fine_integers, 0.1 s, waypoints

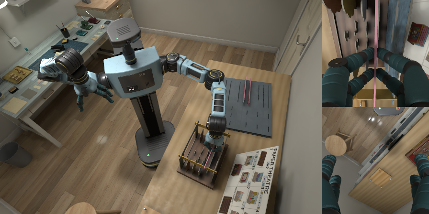R 367 -185 570, 0 0 -100, 0 100 0, 112, tips 19 -66 131, 19 66 131, -19 66 131, -19 -66 131. L 574 291 228, 1 1 -100, 68 73 1, 0, tips 19 7 130, 19 -6 131, -19 -7 130, -19 7 130. Base. Camera 949 36 1162, -61 5 -79, 25 96 -13
36727,-18503,56976,7,-31402,-27,11170,1858,-6586,13115,1857,6573,13120,-1857,6573,13120,-1857,-6571,13121,57352,29148,22807,11479,29195,183,0,1859,683,13033,1857,-645,13077,-1857,-688,12981,-1857,659,13020,0,0,0

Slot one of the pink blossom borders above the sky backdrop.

36721,-18486,56988,6,-31412,-32,11170,1858,-6583,13117,1857,6567,13123,-1857,6567,13123,-1857,-6567,13123,57357,29151,22239,11480,29189,182,0,1859,-636,12414,1857,1603,11822,-1857,1249,11889,-1857,-1305,11917,-11,-53,-4
